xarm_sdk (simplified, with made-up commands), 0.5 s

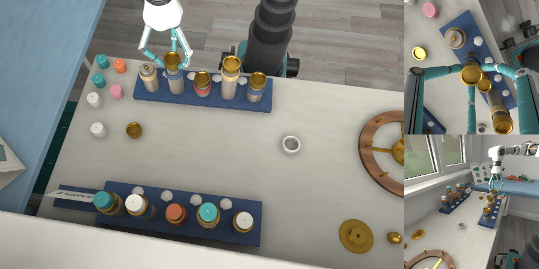R 358 -290 160, 0 0 -100, -51 86 0, 40, tips 0 -26 199, 22 13 199, -24 14 199. Base. Camera 812 -128 779, -38 -8 -92, -14 99 -3
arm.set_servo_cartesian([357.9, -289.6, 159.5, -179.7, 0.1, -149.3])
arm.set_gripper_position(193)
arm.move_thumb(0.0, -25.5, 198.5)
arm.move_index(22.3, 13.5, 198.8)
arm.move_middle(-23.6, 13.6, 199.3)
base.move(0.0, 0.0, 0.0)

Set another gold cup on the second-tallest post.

arm.set_servo_cartesian([358.4, -290.3, 150.0, -179.7, 0.1, -149.3])
arm.set_gripper_position(122)
arm.move_thumb(0.0, -14.3, 195.6)
arm.move_index(7.8, 5.1, 194.8)
arm.move_middle(-8.5, 4.1, 194.8)
base.move(0.0, -0.1, 0.0)
